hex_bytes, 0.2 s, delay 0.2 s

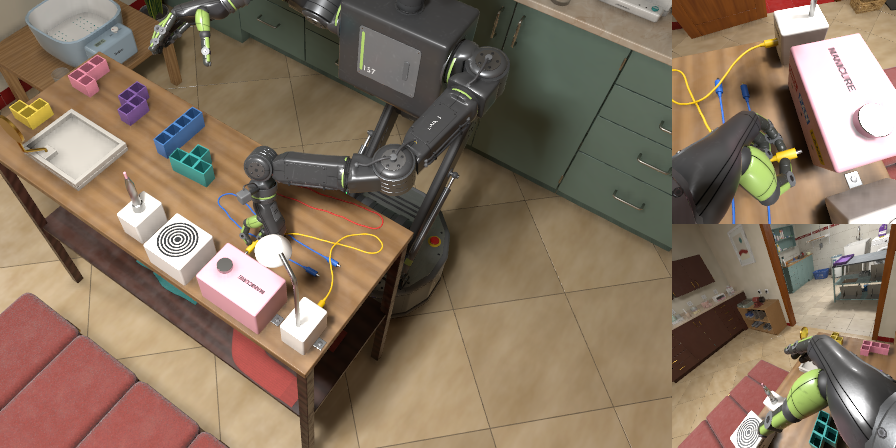R -298 851 995, -25 59 -77, -96 -4 29, 96, tips 15 -12 123, 21 106 124, 4 106 125, -13 107 122, -28 104 102. L -168 1238 763, -56 80 -20, -78 -42 47, 2, tips 17 -34 106, 19 -57 108, 7 -45 64, -10 -43 57, -21 -41 52. Base. Camera 1277, 2 83 56, 100 -3 0

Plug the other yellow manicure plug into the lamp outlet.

80080080080080080000080080080080080080080080080080080080080080080081C802821800800800FFD800800800800800800800800800800800800800800800800800800
